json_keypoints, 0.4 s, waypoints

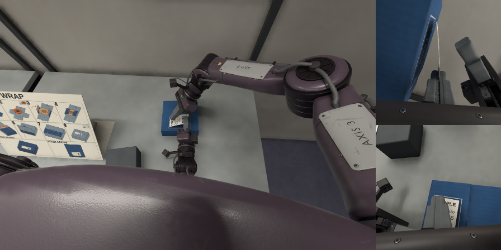R 455 146 108, -41 48 -77, 87 45 -19, 0. L 463 90 88, 98 19 -6, 1 25 97, 0. Base. Head 12 62. Camera 116 14 712, 46 9 -88, 20 -98 0
{"right": {"points": [504.6, 87.8, 200.6, 446.5, 141.3, 109.7, 464.0, 150.3, 106.0]}, "left": {"points": [345.5, 66.7, 95.0, 463.2, 92.1, 97.7, 463.0, 87.1, 78.1]}, "base": [0.0, 0.0, 0.000], "head": [0.201, 1.082]}

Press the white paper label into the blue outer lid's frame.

{"right": {"points": [498.6, 96.8, 180.6, 440.5, 150.3, 89.7, 458.1, 159.3, 86.0]}, "left": {"points": [345.7, 65.6, 82.5, 463.6, 90.1, 85.6, 463.4, 85.1, 66.2]}, "base": [-0.1, -0.3, 0.000]}
